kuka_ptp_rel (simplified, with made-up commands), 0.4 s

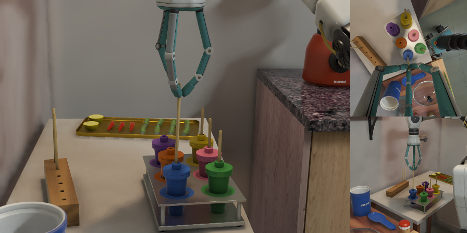R joints -19 135 41 112 -51 81 107, 434 -185 1057, 0 0 -100, -47 88 0, 2, tips 0 -8 200, 6 4 200, -6 4 200. Torso joints 251. Camera 657 807 1301, -20 -94 -28, -98 21 1

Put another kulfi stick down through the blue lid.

PTP_REL {A1 -3.89, A2 -1.79, A3 -2.07, A4 1.08, A5 -1.27, A6 -3.95, A7 -1.13}
GRIP(0.0)
